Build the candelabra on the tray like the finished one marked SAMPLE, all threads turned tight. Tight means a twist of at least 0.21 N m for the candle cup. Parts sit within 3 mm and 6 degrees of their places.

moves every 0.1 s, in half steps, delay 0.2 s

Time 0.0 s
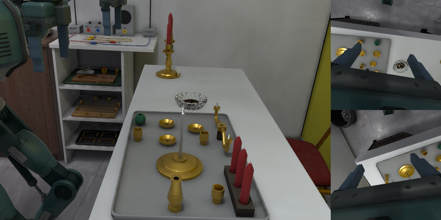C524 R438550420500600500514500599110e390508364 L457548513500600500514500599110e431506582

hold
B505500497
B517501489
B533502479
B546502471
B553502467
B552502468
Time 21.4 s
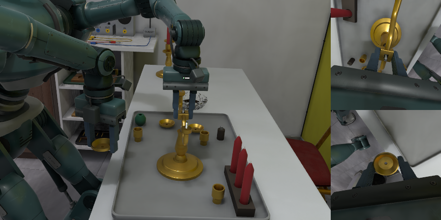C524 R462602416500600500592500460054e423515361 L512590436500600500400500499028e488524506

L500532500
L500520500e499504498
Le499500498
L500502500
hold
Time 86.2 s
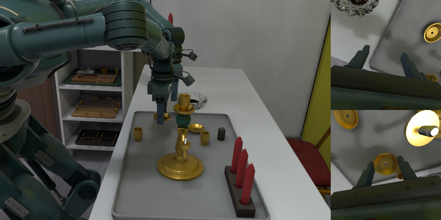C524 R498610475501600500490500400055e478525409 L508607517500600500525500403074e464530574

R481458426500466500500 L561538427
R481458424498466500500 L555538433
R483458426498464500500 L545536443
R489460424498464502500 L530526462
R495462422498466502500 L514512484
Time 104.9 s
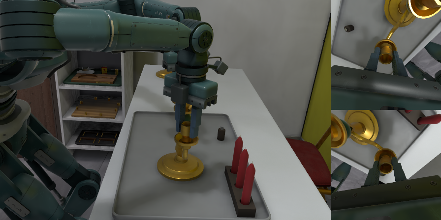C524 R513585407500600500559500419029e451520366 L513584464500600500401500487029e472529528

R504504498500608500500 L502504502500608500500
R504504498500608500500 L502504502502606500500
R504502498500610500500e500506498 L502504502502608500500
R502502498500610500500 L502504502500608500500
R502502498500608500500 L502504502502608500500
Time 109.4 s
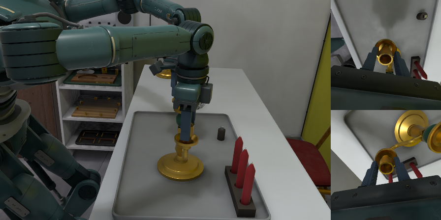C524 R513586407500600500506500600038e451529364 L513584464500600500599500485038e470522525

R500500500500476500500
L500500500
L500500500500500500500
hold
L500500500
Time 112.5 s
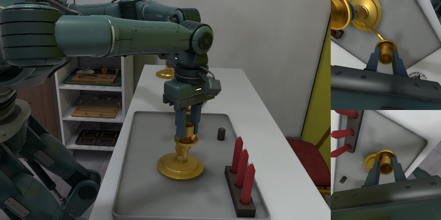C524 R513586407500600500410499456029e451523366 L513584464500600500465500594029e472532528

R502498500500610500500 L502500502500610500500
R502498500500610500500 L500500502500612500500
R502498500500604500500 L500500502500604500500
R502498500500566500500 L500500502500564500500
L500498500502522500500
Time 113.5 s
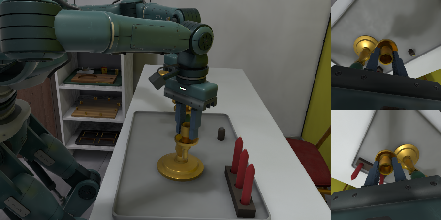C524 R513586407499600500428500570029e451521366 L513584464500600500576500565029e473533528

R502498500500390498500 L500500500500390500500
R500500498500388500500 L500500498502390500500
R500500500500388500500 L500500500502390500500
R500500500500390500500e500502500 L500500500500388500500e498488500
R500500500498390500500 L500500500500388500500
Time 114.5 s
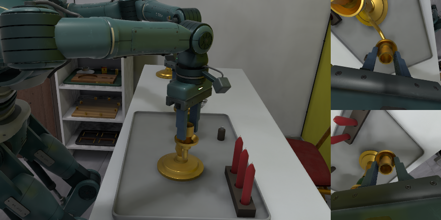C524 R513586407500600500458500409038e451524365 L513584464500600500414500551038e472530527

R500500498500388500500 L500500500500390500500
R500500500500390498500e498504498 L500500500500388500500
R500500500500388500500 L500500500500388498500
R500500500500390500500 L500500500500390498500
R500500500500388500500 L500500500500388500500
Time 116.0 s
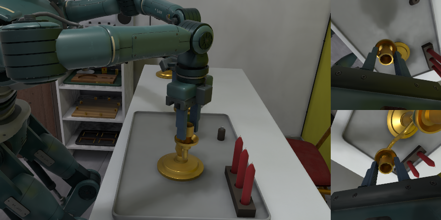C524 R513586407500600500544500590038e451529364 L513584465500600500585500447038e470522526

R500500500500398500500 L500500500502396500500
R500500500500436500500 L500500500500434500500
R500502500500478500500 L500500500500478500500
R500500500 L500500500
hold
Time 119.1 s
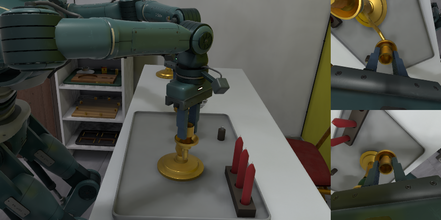C524 R513586407500600499422500438029e451523366 L513584464500600500446500584030e472532528

R502498498502612500500 L502500502500610502500
R502498500500612500500e500488504 L502500502500610502500
R502498498500612500500 L500500502500610500500
R502498498500602500500 L500500502500602500500
R502498498500566500500 L502500500500566500500
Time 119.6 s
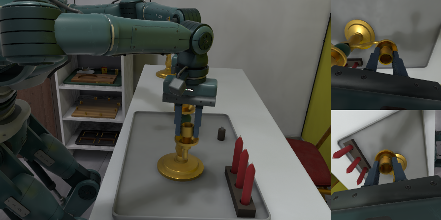C524 R513586407500600500407500536029e451521366 L513584464500600500545500589030e472533528

hold
hold
R502498500 L500500502500500500500
hold
R502498500500492500510 L500498500500492500510
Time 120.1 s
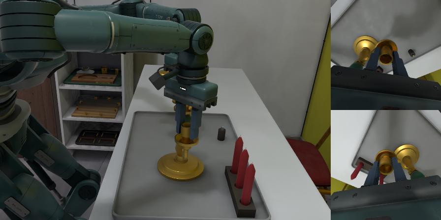C524 R513586407500600500428500569029e451521366 L513584464500600500576500565030e472533528

R502498498500454500508 L502498500500454500509
R500498498500412500500e498502498 L500500500500412500500
R500500500500392500500 L498500500500392500500
R500500502500390500500 L500500500500390500500
R500502500500390500500 L500500500500390500500
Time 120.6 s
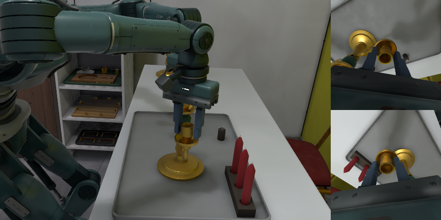C524 R513586407500600500405500532037e451521366 L513584464500600500541500591039e472533528

R500502500500388500500e500504498 L500500500502390500500
R500500500500388500500 L500500500502390500500
R500498500500390498500 L500500500500388500500
R500500500500390498500 L500500498500388498500
R500500500498388500500e500504500 L500500500500388498500
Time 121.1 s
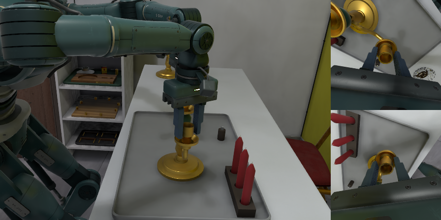C524 R513586407500600500425500434037e451524365 L513584465500600501442499582039e472532527

R500500500498388500500 L500500500500390500500e498488498
R500500500500390500500 L500500500500390500500
R500500500500390500500 L500498498500390498500
R500502498500388500500 L500500500500388498500
R500500500500388500500e498502498 L500500502500388500500
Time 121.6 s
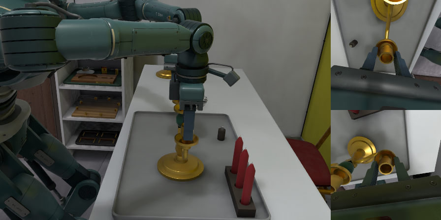C524 R513586407500600500519500402037e451526365 L513584464500600500400500492039e472529527

R500500500500390500500 L500500500500390500500
R500498502500390500500 L500500498500390500500
R500500500500390500500 L500500500500390500500
R500500500500390498500e498502498 L500500500500390500500
R500500500500388498500 L500500500500388498500
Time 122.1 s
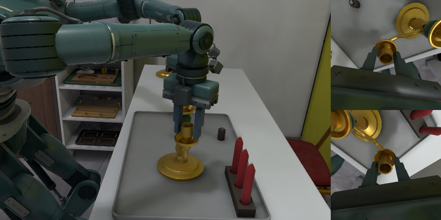C524 R513586407500600500590500457037e451527365 L513584464500600500448500415039e471528527

R500500500500388500500 L500500500500388498500
R500500498500390500500 L500500500500388500500
R500500500498390500500e500500500 L500500500500388500500
R500500500498388500500 L500498500500390500500
R500500500500388500500 L500498500500390500500e494482494
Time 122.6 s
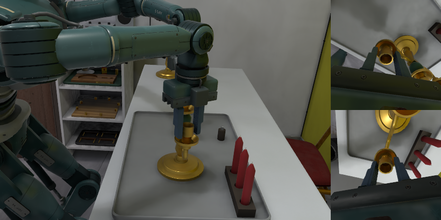C524 R513586407500600500577500564037e451528364 L513584464500600500557500418039e471525527

R500500500500390500500 L500500500500390500500
R500500500500390500500 L500500500500390500500
R500500500500398500500e500500500 L500500500500398500500
R500500500500436500500 L500500500500436500500
R500500500500476500500 L498500500500476500500
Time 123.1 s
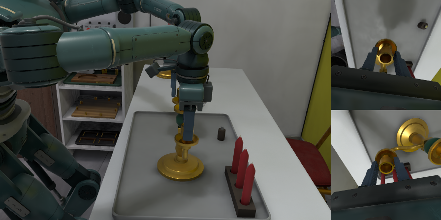C524 R513586407500600500484500599037e451529364 L513584465500600500600500506039e470521525

hold
hold
R500500500500548500484 L500500500500548500483
R500500500500594500500 L500500500500594500500
R500500500500610500500 L500500500500610500500
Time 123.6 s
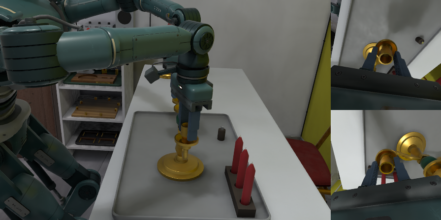C524 R513586407499600500465499594037e452529364 L513584465500600500597500526039e469521525

R500500498500610500500e498494500 L500500500500610500500
R500500498500610500500 L500500500500610500500
R502500498500612500500 L500500500500610500500
R502500498500612500490e500492502 L500500500500610500490
R500500498500610500500 L500500500500612500500
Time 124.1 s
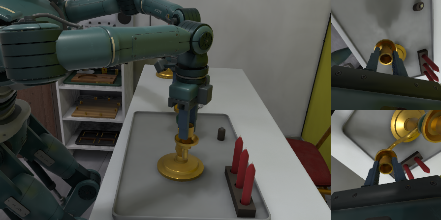C524 R513586407500600500565500576029e451529364 L513584464500600500569499428029e471525527

R500500498502610500500 L500500500500612500500
R500500498502610500500 L498500500500610500500
R500500498502612500500e500492502 L498500502500610500500
R500500498502612500500 L500500502502610500500
R500498498502612500500 L500500502502610500500
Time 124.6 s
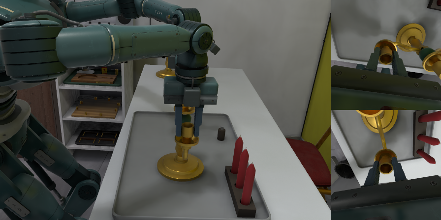C524 R513586407500600500599500483029e451527365 L513584464500600499472499404029e471527527

R500498498502612500500 L500500502502612500500
R500500498502610500500e500492502 L500500504502612500500
R500500498502610500500 L500500504502610500500
R500498498502612500500 L500500504502610500500
R500498498502612500500e500492502 L500500504502610500500
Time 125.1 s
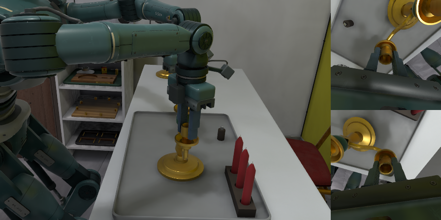C524 R513586407500600500535500406029e451525365 L513584464500600499403500475029e472530527

R500498498502612500500 L502500504502610500500
R500498498502610500500 L502500504500612500500
R500498498502610500500 L502500504500610500500
R500498498502612500500e496490500 L502500502500610500500
R500498498502612500500 L502500502500610500500
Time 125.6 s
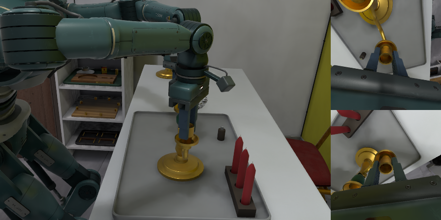C524 R513586407500600499437499422029e451524366 L513584464500600500430500571029e472532528

R500498498502610500500 L502500502500610500500
R500498498502610500500 L502500502500610500500
R500498498502612500500e496488502 L502500502500612500500
R500498500502612498500 L502500502500610500500
R502498500502604498500 L502498502500602500500
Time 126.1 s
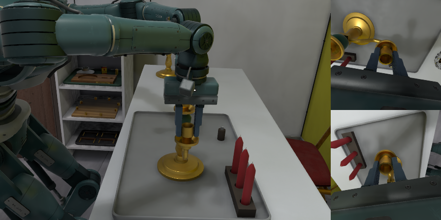C524 R513586407499600499401499516029e451521366 L513584464500600500526500597029e472533528

R502498498500564500500 L502498500500564500500
L502500500500524500500
R500498498500504498500
hold
hold
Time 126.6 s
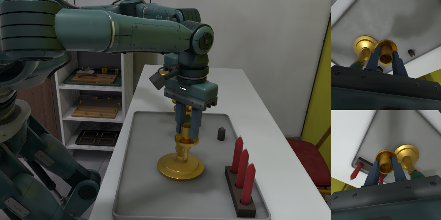C524 R513586407499600500427500569029e451521367 L513584464500600500576500565029e472534528

R502498500500454500510 L502498500500454500510
R502498498500410498509 L502498500500408500509
R500498498500394498500e498504496 L502500500500390500500
R500500500500394500500 L498502500500388500500
R500500502500394500500 L498500500500388500500
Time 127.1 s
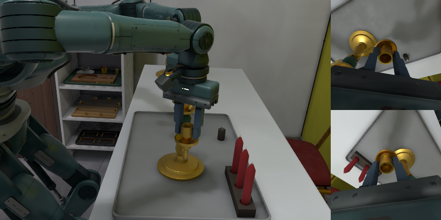C524 R513586407500600500406500534038e451522366 L513584465500600500542500591038e472533528

R500500500500394500500 L500500500500390500500
R500500500500394500500 L500500500500392500500
R500500500500394500500e500502500 L500500500500390500500
R500500500498394500500 L500500500500390500500e498486498
R500500500500392498500 L500500500500390500500
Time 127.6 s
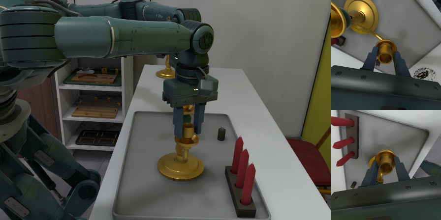C524 R513586407500600500421500439038e451524365 L513584464500600500443500582038e472532528

R498500500500394500500 L500498500500390500500
R500500500500394500500 L500500500500388500500
R502500500500394498500e502504500 L500500500500390500500
R500502500500394498500 L500500500500390500500
R500500500500394500500 L500500498502390500500
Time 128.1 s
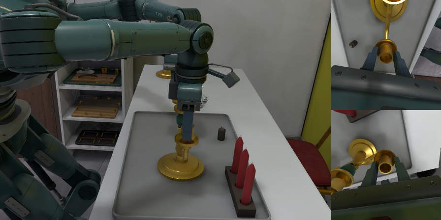C524 R513586407500600500499500400038e451525365 L513584465500600500400500502038e472530528

R500500500498394500500 L500500498502390500500
R500500500500394500500e500500500 L500500500500390498500
R500500500500394500500 L500500502500390498500
R500498500500394500500 L500500502500390500500
R500500500500394500500 L500498498500390500500
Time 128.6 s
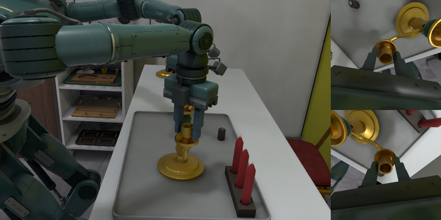C524 R513586407500600500588500453038e451527365 L513584464500600500456500410038e471527527

R500500500500394498500e498502498 L500500498500390500500
R500500500500394500500 L498500500500390500500
R500500500500394500500 L500500500500390500500
R500502500500392500500 L500500500500390500500
R500500500498394500500e500500500 L500500500500390500500
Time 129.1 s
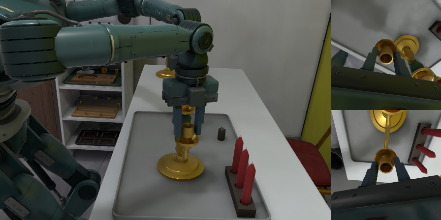C524 R513586407500600500587500549038e451528364 L513584464500600500555500416038e471525527

R500500500498402500500 L500500500500398500500
R500500500500438500500 L500500500500436500500
R500500498500478500500 L500498500500476500500
R500500500
hold
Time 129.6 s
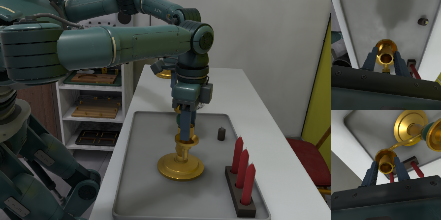C524 R513586407500600500528500596038e452529364 L513584464500600500598500481038e470523526

hold
hold
R500500500502544500483 L500502500500546500483
R500500500502590500500 L500502500500590500500
R500500500500606500500e500492502 L500500500500606500500
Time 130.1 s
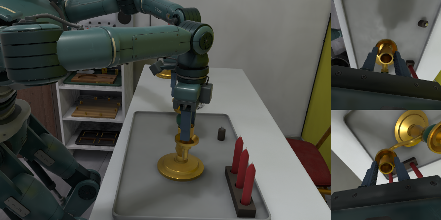C524 R513586407500600500540500592037e451529364 L513584464500600500595500468033e470523526

R500498498500606500500 L500500500500608500500
R500498500500608500500 L500500500500608500500
R500498500500608500500 L500500502500606500500
R500498500500608500500e500492502 L498500502500608500500
R500498500500608500500 L498500502500608500500
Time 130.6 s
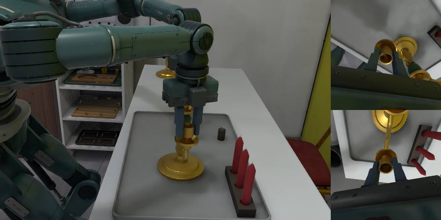C524 R513586407500600500597500526029e451528364 L513584464500600500534500406029e471526527

R500498500500608500500 L498500502500608500500
R502498500502608500500e500492502 L500500502500608500500
R502498500502608500500 L500500502500608500500
R502498500500608500500 L500500502500608500500
R500498498500608500500 L500500502500608500500
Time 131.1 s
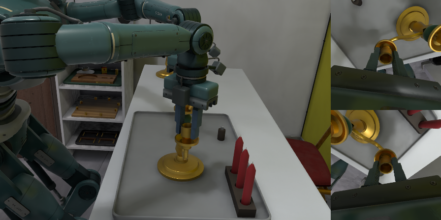C524 R513586407500600500566500425029e451526365 L513584464500600500431500428029e472529527

R500498498500606500500e496490500 L500500502500606500500
R502498498500608500500 L500500502500608500500
R502498498502608500500 L500500504500608500500
R502498498502608500500 L500500504502608500500
R502498498500608500500e498490502 L500500504502608500500
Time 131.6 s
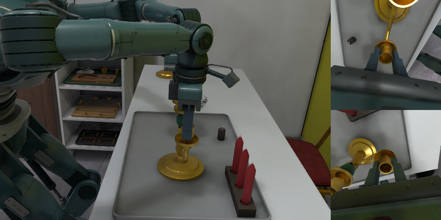C524 R513586407500600500471500404029e451525365 L513584464500600499402500521029e472531528

R502498498500610500500 L500500504502608500500
R498498500502602500500 L500500502502608500500
R498498502502566500500 L500500502500610500500
R500498500500526500500 L498500500500604502500
R500500500 L500500502502564502500
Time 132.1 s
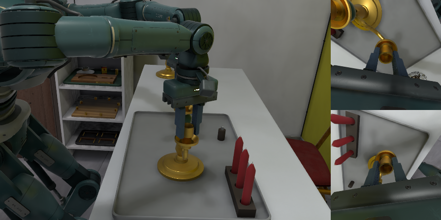C524 R513586407500600500410499457030e451523366 L513584464501600500455500590030e472532528

L500500502502526500500
R500500500500500500490
hold
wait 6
R500498500500544500500 L498500502500544500500
R500498500500588500500e498490502 L498500502500588500500
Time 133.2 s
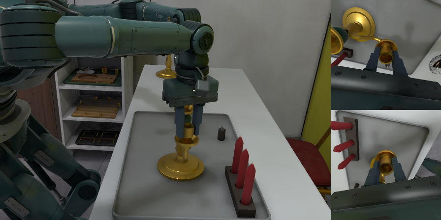C524 R513586407500600500408500462029e451523366 L513584464500600500493500600029e472533528

R500500502500604500500 L500500502502604500500
R502500502500600500500 L500500502502598502500
R502500500500564500500 L500500500502564500500
R502500500500524500500 L502500500500524500500
hold
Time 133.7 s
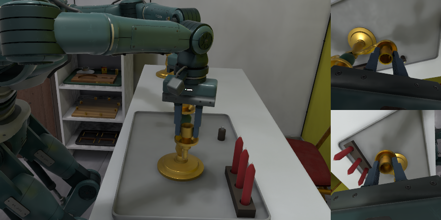C524 R513586407500600500404500528029e451522366 L513584464500600500557500582030e472534528

L500500500500504500490
R502500500500510500500 L500500500500504500519
R502500500500542500500
R504500500500570500500e500490504 L500500500500502500500
R502500500500554500500
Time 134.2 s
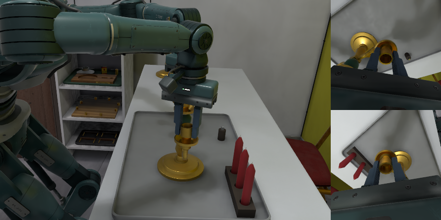C524 R513586407499600500410500543029e451522366 L513584464500600500565500576037e473534528

L502494500
R502500498 L500470500
L494450506
L476460534
L455480561
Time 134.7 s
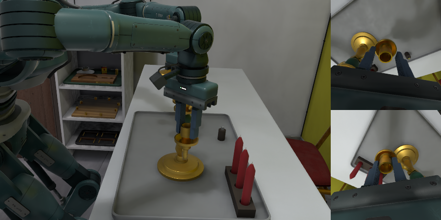C524 R513586407499600500426500567029e451520367 L513580465500600500566500575048e472531528

L443500577e499490606
L441510579
L439516579
L439520581
L439522579
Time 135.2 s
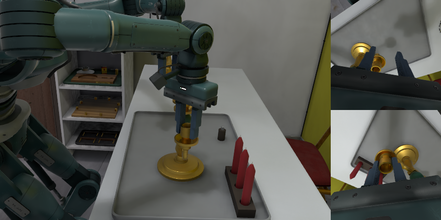C524 R513586407499600500426500567029e451520366 L500577482501600500566500575048e471529554

L443520575
L449518567
L459516553
L476510532
hold
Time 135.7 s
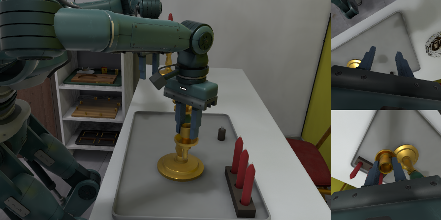C524 R513586407499600500426500567029e451520366 L485582502501600500566500575048e464532576

hold
hold
L500502500
hold
hold
